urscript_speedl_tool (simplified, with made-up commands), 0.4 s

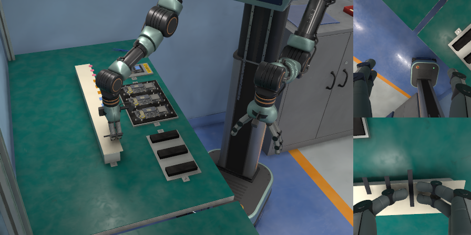R -199 959 1117, 0 100 0, 35 0 -94, 13, tips 0 -15 130, 12 14 131, -12 15 131. L 280 801 928, 0 100 0, -87 0 49, 126, tips 0 75 145, 12 -74 147, -12 -74 147. Base. Camera 1004, 2 61 79, 100 -4 0

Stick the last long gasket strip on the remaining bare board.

right: speedl(in_tool([0.002, -0.002, 0.013, 0.00, 0.00, 0.00]), a=5)
right: rq_move(229)
right: set_thumb([0.000, 0.000, 0.000])
right: set_index([0.000, 0.000, 0.000])
right: set_middle([0.000, 0.000, 0.000])
left: speedl(in_tool([0.000, 0.000, 0.000, 0.00, 0.00, 0.00]), a=5)
left: rq_move(0)
left: set_thumb([0.000, 0.000, 0.000])
left: set_index([0.000, 0.000, 0.000])
left: set_middle([0.000, 0.000, 0.000])
set_base([0.000, 0.000, 0.000])
